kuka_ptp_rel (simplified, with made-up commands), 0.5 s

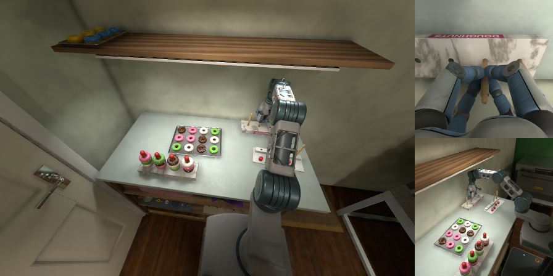R joints 9 -2 49 56 0 67 -52, 764 -92 95, 14 -2 -99, 70 70 9, 9, tips 0 -11 157, 13 0 157, 0 17 158, -14 0 158. Torso joints 587. Base. Camera 17 174 707, 66 9 -75, 14 -99 0

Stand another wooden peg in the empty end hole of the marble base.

PTP_REL {A1 -0.17, A2 0.28, A3 -1.49, A4 -6.06, A5 -0.11, A6 7.55, A7 0.00}
GRIP(40.8)
SET_thumb({thumb_x 0.0, thumb_y -18.2, thumb_z 0.2})
SET_index({index_x 16.1, index_y 0.0, index_z 0.4})
SET_middle({middle_x 0.0, middle_y 13.1, middle_z 0.2})
SET_ring({ring_x -16.1, ring_y 0.0, ring_z -0.5})
